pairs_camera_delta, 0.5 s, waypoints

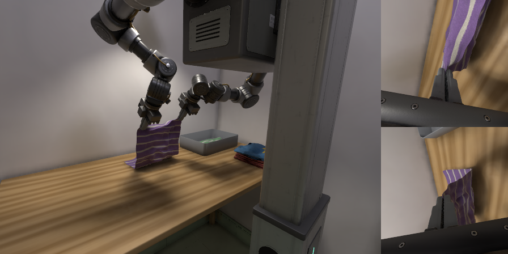R -49 -48 950, -44 66 61, 51 74 -43, 2. L -208 -3 827, -43 66 61, 51 74 -43, 2. Base. Camera 391, 2 -98 -21

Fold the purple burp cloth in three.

R: position x=+41 y=+60 z=-35 rotation rx=-4.0 ry=+0.7 rz=-3.7 grip=-2 | L: position x=+38 y=+57 z=-32 rotation rx=-3.8 ry=+0.4 rz=-3.5 grip=-2
